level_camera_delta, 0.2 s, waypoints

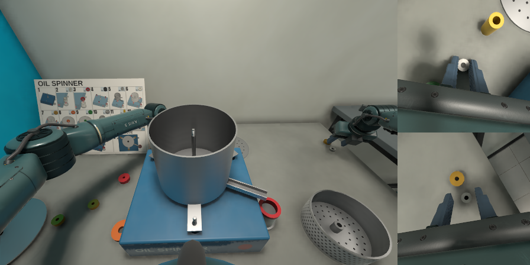R 571 441 500, 15 89 43, 95 -1 -31, 40. L -67 470 523, 39 89 24, 52 0 -85, 20. Base. Head -2 38. Camera 486, 0 62 79, 100 0 0

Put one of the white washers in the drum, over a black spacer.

L500490500500500500494 B500500500 E500500
